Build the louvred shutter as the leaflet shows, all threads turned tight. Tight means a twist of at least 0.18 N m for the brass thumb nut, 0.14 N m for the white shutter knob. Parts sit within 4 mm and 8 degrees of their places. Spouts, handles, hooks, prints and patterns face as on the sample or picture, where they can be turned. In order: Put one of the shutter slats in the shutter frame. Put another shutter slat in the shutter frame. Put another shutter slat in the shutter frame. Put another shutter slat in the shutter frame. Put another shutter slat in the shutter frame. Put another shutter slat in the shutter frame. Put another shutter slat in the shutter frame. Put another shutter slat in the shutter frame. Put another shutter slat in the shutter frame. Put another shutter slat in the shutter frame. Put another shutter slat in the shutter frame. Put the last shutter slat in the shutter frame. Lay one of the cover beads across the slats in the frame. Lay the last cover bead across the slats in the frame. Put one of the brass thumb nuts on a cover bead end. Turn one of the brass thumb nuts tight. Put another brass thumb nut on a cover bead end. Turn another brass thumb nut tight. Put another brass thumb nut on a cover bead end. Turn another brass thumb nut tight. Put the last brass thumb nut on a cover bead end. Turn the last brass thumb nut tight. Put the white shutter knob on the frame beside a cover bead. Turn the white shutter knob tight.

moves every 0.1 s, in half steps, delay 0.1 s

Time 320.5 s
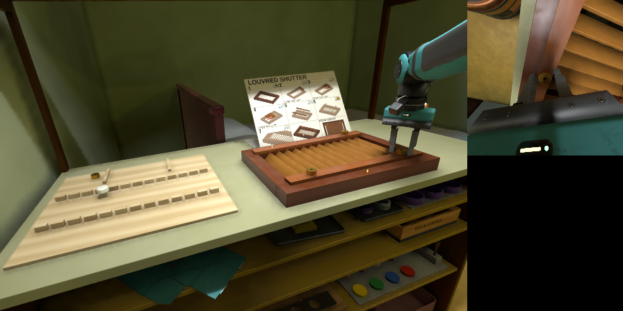C521 R617574414500600500419500558035

R499498498500354500500
R499498498500354500500
R500498498500352500500
R498498498500352500500
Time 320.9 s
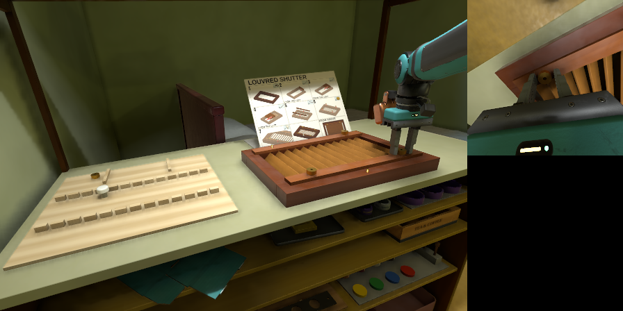C521 R617574414500600500402500482035

R499496498500352500500
R499496497500354500500
R498496499500354500500
R499498498500354500500
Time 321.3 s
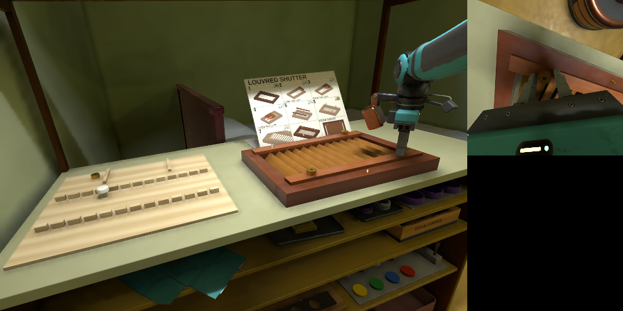C521 R617574414500600500445500416035

R499498498500354500500
R499498498500354500500
R500498498500352500500
R500498500500352500500
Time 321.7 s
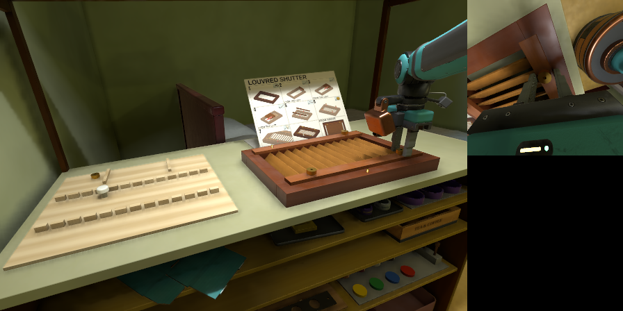C521 R617574414500600500523500403035

R500498500500360500500
R498498499500398500500
hold
hold
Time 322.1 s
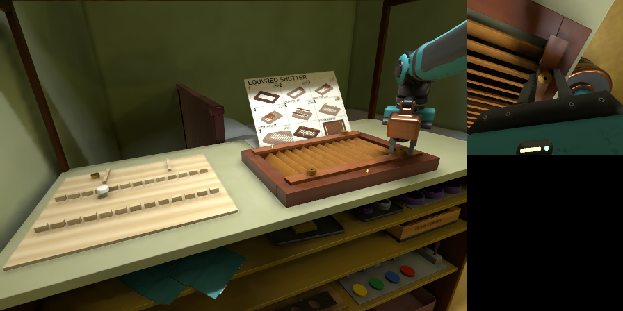C521 R617574415500600501580501441035

hold
hold
hold
R501498497500544500486
R501498497500588500500
